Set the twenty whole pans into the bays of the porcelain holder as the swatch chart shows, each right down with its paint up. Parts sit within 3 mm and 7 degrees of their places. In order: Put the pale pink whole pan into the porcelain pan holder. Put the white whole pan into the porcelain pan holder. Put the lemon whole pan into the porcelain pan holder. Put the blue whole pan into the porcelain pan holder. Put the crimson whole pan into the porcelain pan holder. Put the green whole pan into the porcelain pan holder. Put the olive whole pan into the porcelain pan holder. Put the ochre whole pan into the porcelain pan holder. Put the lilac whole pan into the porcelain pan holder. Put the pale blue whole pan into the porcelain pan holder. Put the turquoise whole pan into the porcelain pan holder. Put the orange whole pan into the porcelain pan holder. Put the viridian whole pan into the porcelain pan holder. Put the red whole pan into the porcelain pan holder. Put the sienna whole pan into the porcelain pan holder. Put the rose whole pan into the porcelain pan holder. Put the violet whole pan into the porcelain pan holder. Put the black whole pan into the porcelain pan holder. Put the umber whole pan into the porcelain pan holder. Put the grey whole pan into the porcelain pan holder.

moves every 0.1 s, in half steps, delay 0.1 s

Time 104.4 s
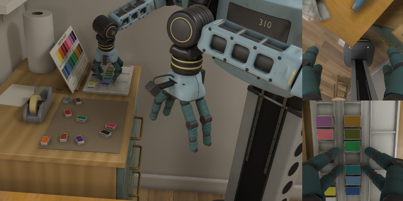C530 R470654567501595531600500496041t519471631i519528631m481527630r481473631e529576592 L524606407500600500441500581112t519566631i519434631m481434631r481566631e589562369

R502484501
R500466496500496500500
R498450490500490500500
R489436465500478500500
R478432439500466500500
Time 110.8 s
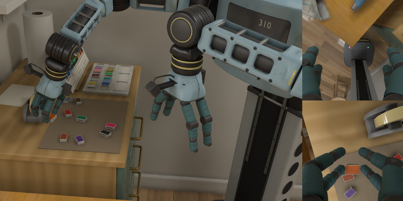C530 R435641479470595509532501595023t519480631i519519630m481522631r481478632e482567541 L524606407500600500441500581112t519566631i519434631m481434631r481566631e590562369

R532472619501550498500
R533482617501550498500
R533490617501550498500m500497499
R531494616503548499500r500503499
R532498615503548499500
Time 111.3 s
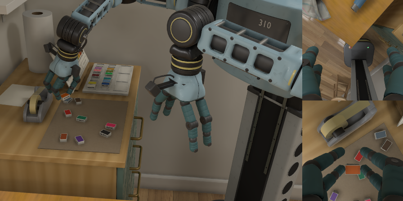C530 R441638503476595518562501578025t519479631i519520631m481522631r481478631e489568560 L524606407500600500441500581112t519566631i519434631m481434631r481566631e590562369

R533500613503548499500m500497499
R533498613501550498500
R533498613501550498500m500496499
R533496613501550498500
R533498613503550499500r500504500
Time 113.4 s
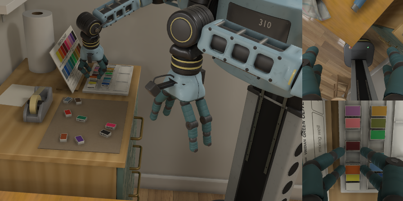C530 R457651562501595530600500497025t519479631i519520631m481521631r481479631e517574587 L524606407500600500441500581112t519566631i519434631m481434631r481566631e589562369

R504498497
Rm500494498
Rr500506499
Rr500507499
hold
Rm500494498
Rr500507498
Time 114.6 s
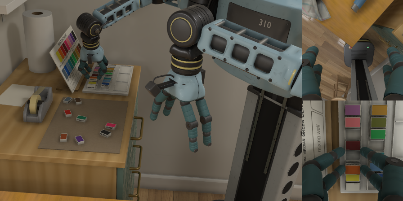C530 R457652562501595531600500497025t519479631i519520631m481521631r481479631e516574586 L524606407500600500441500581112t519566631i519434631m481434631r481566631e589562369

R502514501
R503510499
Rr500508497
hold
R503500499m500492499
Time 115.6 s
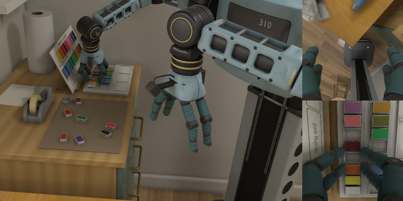C530 R457654562501595531600500497031t519476631i519523631m481521631r481478630e515574586 L524606407500600500441500581112t519566631i519434631m481434631r481566631e589562369

Rm500503499r500497499
Rm500504500r500496501
Rm500504500r500496501
R503494499m500503501
R503486499r500498501
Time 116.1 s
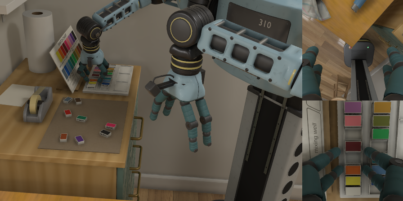C530 R457655562501595531600500497038t519472631i519527631m481526630r481474630e515574586 L524606407500600500441500581112t519566631i519434631m481434631r481566631e589562369

R502470496
R502452488500502500500
R503442461500506500500t500499500i500501500m500501500r500499500
R502442424500510500500
R502456390500514500500
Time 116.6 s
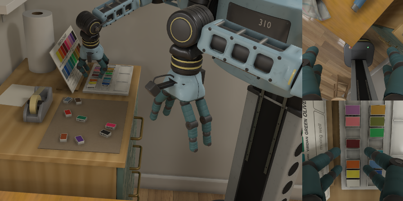C530 R457647558501595531600500495039t519472631i519528631m481527631r481472631e514573586 L524606407500600500441500581112t519566631i519434631m481434631r481566631e589562369

R501478367500518500500m500501500
R502496356500518500500
R504506352500518500500
R504510352498514499500e408478401 Le500502500
R504512352498512499500
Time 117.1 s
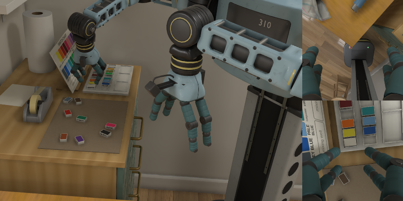C530 R457644531504595531599501484040t519472631i519528631m481528631r481472631e497570571 L524606407500600500441500581112t519566631i519434631m481434631r481566631e589562369

R502512356498512499500
R502516365500510500500
R501518383497510501500
R503520409497508501500
R503516440
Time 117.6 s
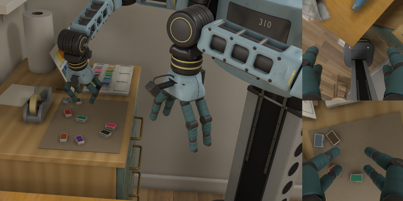C530 R457648503507595531597500476040t519472631i519528631m481528631r481472631e484569550 L524606406500600500441500581112t519566631i519434631m481434631r481566631e589562369

R504510468
hold
hold
hold
hold
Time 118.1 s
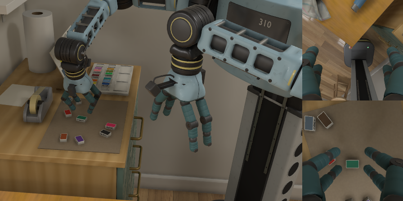C530 R457649498508595530597500475040t519472631i519528631m481528631r481472631e483569547 L524606407500600500441500581112t519566631i519434631m481434631r481566631e589562369

hold
hold
R501498503
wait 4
R504510500
R504520500
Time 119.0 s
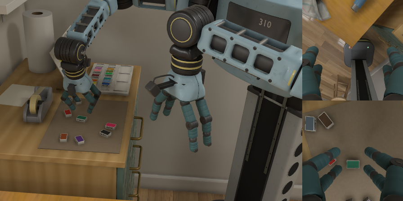C530 R457650498508595530597500475040t519472631i519528631m481528631r481472631e483569547 L524606407500600500441500581112t519566631i519434631m481434631r481566631e589562369

R504530500
R502534501
R502530501
R502522501
R503512499
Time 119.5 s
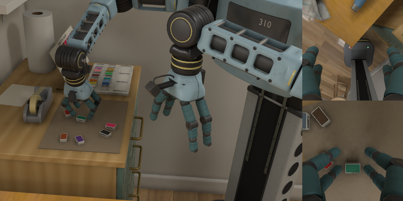C530 R457656498508595530597500475040t519472631i519528631m481528631r481472631e483572545 L524606407500600500441500581112t519566631i519434631m481434631r481566631e589562369

hold
hold
Rt500505500i500495500m500495500r500505500
hold
Rt500505500i500495500m500495500r500505500
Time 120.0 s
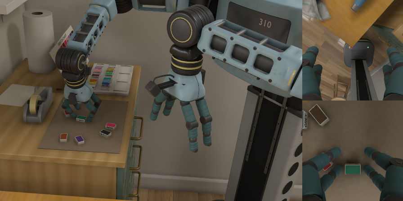C530 R457657498508595530597500475034t519475631i519525631m481526631r481474631e483572545 L524606407500600500441500581112t519566631i519434631m481434631r481566631e589562369

Rt500505500i500495500m500495500r500505500
Rt500505500i500495500m500495500r500505500
Rt500501500i500498500m500498500r500502500
Rt500503499i500494498m500494498r500507498
Rt500506497i500489496m500488496r500512496
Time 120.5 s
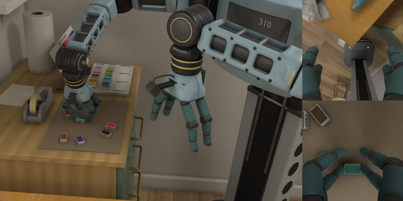C530 R458657498508595530597500475023t519480631i519520631m481521631r481478631e483572545 L524606407500600500441500581112t519566631i519434631m481434631r481566631e589562369

R504496502t500509497i500486495m500485495r500516495
R503482504r500515495
R505464512i500494498
R509458539500498500500t500499501i500501501m500489497r500511497
R515458569500496500500t500494502i500509503m500495499r500505499
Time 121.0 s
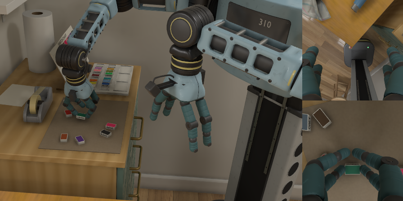C530 R458653500507595530597500475002t519488628i519507627m481520631r481479631e484570548 L524606406500600500441500581112t519566631i519434631m481434631r481566631e589562369

R521466600502494501500t500491502i500513504m500499500r500501500
R524470620502492501500t500493502i500512503m500500501r500501500
R526474630501492498500i500507502m500499500
R527476632501492498500
R529478633501492498500
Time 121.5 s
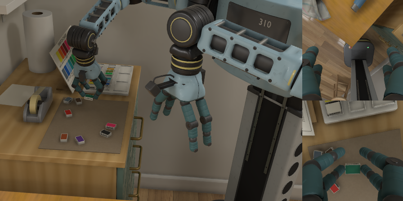C530 R462647523506595530598500480024t519480631i519520631m481522632r481478631e496570570 L524606407500600500441500581112t519566631i519434631m481434631r481566631e589562369

R528480635503492499500r500502500e601520590
R529482636503490499500m500497499e609526585
R529484636503488499500r500503500e613528574
R528492635502484501500e615526561
R526500634502484501500e609522547
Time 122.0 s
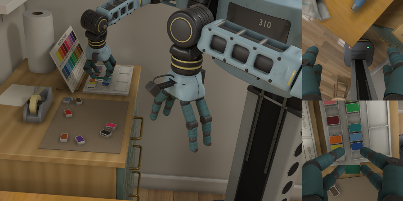C530 R467643551504595530599500488024t519479631i519520631m481521631r481478632e518575588 L524606407500600500441500581112t519566631i519434631m481434631r481566631e589562369

R524514624502484501500m500497499r500504499
R521528609503488499500
R517538579503490499500
R511540551r500504499
R506528526m500496499
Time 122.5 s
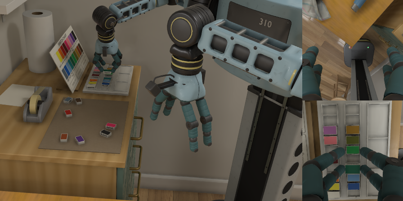C530 R470649571501595531600500496024t519479631i519520631m481522631r481478632e533576593 L524606407500600500441500581112t519566631i519434631m481434631r481566631e589562369

Rr500505498
R503504504
R503500499
hold
Rm500495499
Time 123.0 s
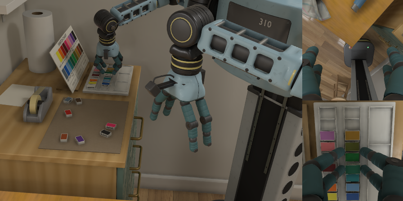C530 R470651573501595531600500497024t519479631i519520631m481522631r481479631e533576593 L524606407500600500441500581112t519566631i519434631m481434631r481566631e589562369

hold
Rr500505499
hold
R504498497m500494499
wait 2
Rm500494498
Rr500506499
hold
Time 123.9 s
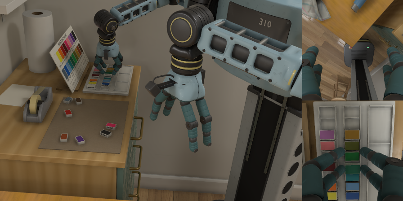C530 R471651572501595531600500497024t519479631i519520631m481521631r481479631e533576593 L524606407500600500441500581112t519566631i519434631m481434631r481566631e589562369

R500500500
R500504500499500502500
R500508500
R503512499
R503514499m500494498r500507498
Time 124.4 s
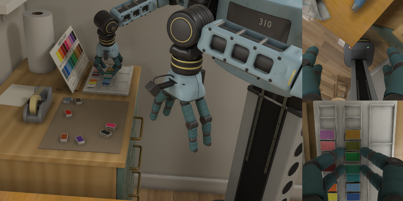C530 R470652572501595531600500496024t519479631i519520631m481521631r481479631e533576593 L524606407500600500441500581112t519566631i519434631m481434631r481566631e589562369

R503514499
R503510499
hold
Rr500507498
hold
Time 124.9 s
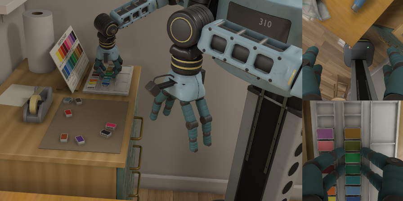C530 R470654572501595531600500497024t519479631i519520631m481521631r481479631e532576592 L524606407500600500441500581112t519566631i519434631m481434631r481566631e589562369

hold
Rm500493498
hold
Rm500493499
hold
Rt500499500i500502500m500494499r500506498
Rt500493500i500508500m500500499r500500498
R502500501i500507500m500502499r500498498
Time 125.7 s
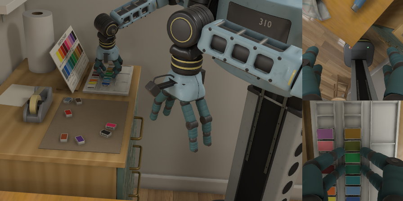C530 R470654572501595531600500497026t519479631i519521631m481521631r481479631e532576593 L524606407500600500441500581112t519566631i519434631m481434631r481566631e589562369

Rm500503499r500497499
Rm500503499r500497499
Rm500503500r500496501
Rm500503500
R503492499m500503501r500497501
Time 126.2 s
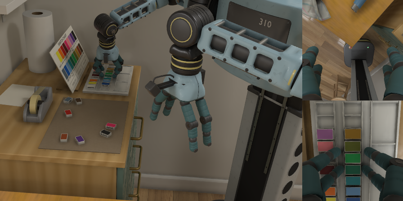C530 R470655572501595531600500497038t519473631i519527631m481525630r481475630e532576592 L524606407500600500441500581112t519566631i519434631m481434631r481566631e589562369

R503484499e504508500
R502468496500504500500
R501452494498508499500t500499500i500501500m500502500r500498500
R495440479498518499500
R488434459501528498500
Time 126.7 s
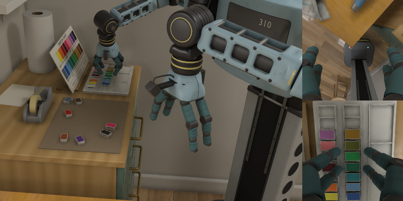C530 R470649572502595530600500494039t519472631i519527631m481528631r481472631e533577593 L524606407500600500441500581112t519566631i519434631m481434631r481566631e589562369

R483440439501538498500i500501500
R478450427501542498500
R474466418500546500500
R471478410500546500500
R469490402500546500500
